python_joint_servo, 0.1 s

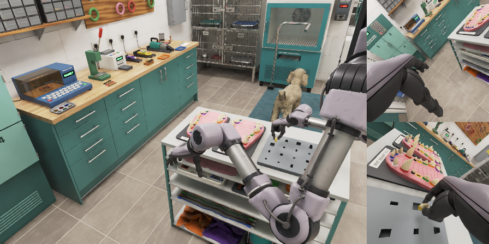R joints -8 4 92 0 -47 9, 438 -307 81, 1 2 -100, 99 -12 1, 0, tips 14 35 124, 21 56 125, 5 44 65, -12 41 57, -27 38 53. L joints -6 35 124 25 -76 19, 445 381 298, 0 0 -100, -100 0 0, 96, tips 15 12 123, 26 -105 124, 5 -106 125, -16 -106 122, -40 -102 103. Torso joints 702. Base. Camera -77 859 922, 64 -57 -52, -69 -72 -5
right.servo_j([-0.132, 0.077, 1.604, -0.002, -0.818, 0.166])
right.gripper.move(0.000)
right.move_thumb(0.014, 0.035, 0.124)
right.move_index(0.021, 0.056, 0.125)
right.move_middle(0.005, 0.044, 0.065)
right.move_ring(-0.012, 0.041, 0.057)
right.move_little(-0.027, 0.038, 0.053)
left.servo_j([-0.112, 0.609, 2.162, 0.440, -1.329, 0.334])
left.gripper.move(0.096)
left.move_thumb(0.015, 0.012, 0.123)
left.move_index(0.026, -0.105, 0.124)
left.move_middle(0.005, -0.106, 0.125)
left.move_ring(-0.016, -0.106, 0.122)
left.move_little(-0.040, -0.102, 0.103)
torso.move(0.702)
base.move(0.000, 0.000, 0.000)

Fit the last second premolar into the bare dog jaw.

right.servo_j([0.043, 0.002, 1.410, -0.135, -0.796, 0.250])
right.move_thumb(0.018, 0.050, 0.118)
right.move_index(0.020, 0.039, 0.118)
right.move_middle(0.005, 0.045, 0.063)
right.move_ring(-0.011, 0.041, 0.056)
right.move_little(-0.027, 0.039, 0.051)
left.servo_j([-0.111, 0.610, 2.161, 0.443, -1.329, 0.335])
